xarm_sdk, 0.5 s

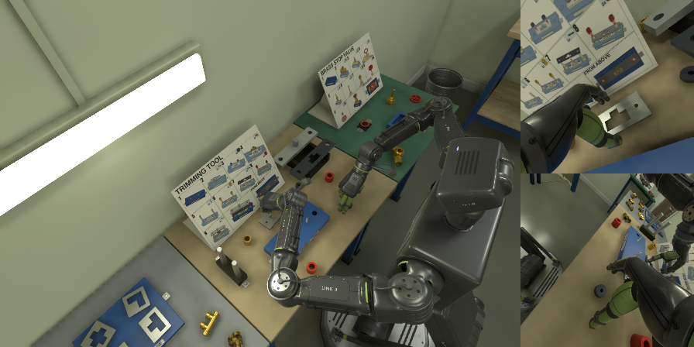R 322 -145 41, -1 -1 -100, 13 99 -1, 96, tips 15 -12 123, 24 105 124, 6 106 125, -10 40 66, -21 39 60. L 555 55 36, 0 0 -100, -100 6 0, 74, tips 15 -2 125, 24 -91 125, 7 -92 125, -10 -40 66, -21 -39 60. Base. Camera 167 585 1143, 39 -47 -79, -81 -58 -6
right.set_servo_cartesian([321.8, -145.1, 41.0, -179.6, -0.7, 172.6])
right.set_gripper_position(850)
right.move_thumb(15.1, -12.3, 123.0)
right.move_index(24.0, 105.4, 124.3)
right.move_middle(6.1, 106.3, 125.3)
right.move_ring(-10.1, 39.8, 66.4)
right.move_little(-21.1, 38.7, 59.9)
left.set_servo_cartesian([555.2, 55.1, 35.9, -179.8, 0.1, -93.2])
left.set_gripper_position(656)
left.move_thumb(15.1, -2.2, 124.7)
left.move_index(24.1, -90.9, 125.2)
left.move_middle(6.7, -91.7, 124.9)
left.move_ring(-10.2, -40.0, 66.1)
left.move_little(-21.5, -38.8, 59.6)
base.move(0.0, 0.0, 0.0)

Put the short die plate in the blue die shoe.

right.set_servo_cartesian([321.6, -145.0, 41.0, -179.5, -0.7, 172.6])
right.move_thumb(14.9, -12.0, 123.1)
right.move_index(23.6, 105.5, 124.3)
right.move_middle(5.4, 106.3, 125.3)
right.move_ring(-10.3, 40.2, 66.1)
right.move_little(-21.5, 38.4, 60.5)
left.set_servo_cartesian([554.8, 55.2, 24.9, -179.8, -0.3, -93.2])
left.set_gripper_position(655)
left.move_thumb(15.2, -2.3, 124.7)
left.move_index(23.7, -91.0, 125.9)
left.move_middle(6.6, -91.8, 124.9)
left.move_ring(-10.3, -40.0, 66.3)
left.move_little(-20.9, -38.6, 59.3)
